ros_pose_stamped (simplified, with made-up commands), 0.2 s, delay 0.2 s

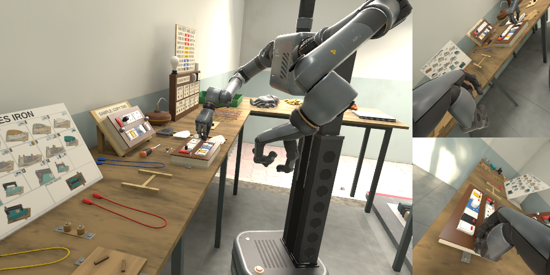R 436 -89 67, 0 0 -100, 55 83 0, 10, tips 16 31 123, 24 58 124, 6 57 124, -13 41 57. L 349 607 202, 0 -1 -100, -77 64 0, 11, tips 17 -27 108, 26 -66 109, 6 -44 75, -13 -40 67. Base. Camera 581 1189 463, -11 -95 -30, -99 10 6
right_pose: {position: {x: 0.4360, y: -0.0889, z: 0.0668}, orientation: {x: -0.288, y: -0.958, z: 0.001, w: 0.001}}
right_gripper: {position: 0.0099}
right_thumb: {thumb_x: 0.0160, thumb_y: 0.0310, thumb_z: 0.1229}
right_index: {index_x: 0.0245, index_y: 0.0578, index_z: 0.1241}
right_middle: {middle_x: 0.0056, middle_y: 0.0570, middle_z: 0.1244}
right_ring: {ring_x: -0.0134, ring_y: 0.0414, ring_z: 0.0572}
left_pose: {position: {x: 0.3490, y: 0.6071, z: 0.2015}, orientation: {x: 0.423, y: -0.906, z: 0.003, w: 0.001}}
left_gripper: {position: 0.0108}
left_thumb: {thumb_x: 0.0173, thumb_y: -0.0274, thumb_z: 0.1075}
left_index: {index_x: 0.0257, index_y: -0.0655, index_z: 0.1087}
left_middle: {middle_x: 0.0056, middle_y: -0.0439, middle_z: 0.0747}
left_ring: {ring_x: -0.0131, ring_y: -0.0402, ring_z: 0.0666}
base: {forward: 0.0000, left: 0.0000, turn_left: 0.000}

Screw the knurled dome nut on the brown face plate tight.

right_pose: {position: {x: 0.4367, y: -0.0869, z: 0.0678}, orientation: {x: -0.664, y: -0.748, z: 0.001, w: 0.001}}
right_gripper: {position: 0.0000}
right_thumb: {thumb_x: 0.0195, thumb_y: 0.0557, thumb_z: 0.1134}
right_index: {index_x: 0.0235, index_y: 0.0457, index_z: 0.1190}
right_middle: {middle_x: 0.0056, middle_y: 0.0432, middle_z: 0.1175}
right_ring: {ring_x: -0.0133, ring_y: 0.0419, ring_z: 0.0566}
left_pose: {position: {x: 0.3484, y: 0.6076, z: 0.2010}, orientation: {x: 0.423, y: -0.906, z: 0.003, w: 0.000}}
left_thumb: {thumb_x: 0.0172, thumb_y: -0.0274, thumb_z: 0.1075}
left_index: {index_x: 0.0256, index_y: -0.0656, index_z: 0.1087}
left_middle: {middle_x: 0.0056, middle_y: -0.0439, middle_z: 0.0748}
left_ring: {ring_x: -0.0131, ring_y: -0.0402, ring_z: 0.0667}
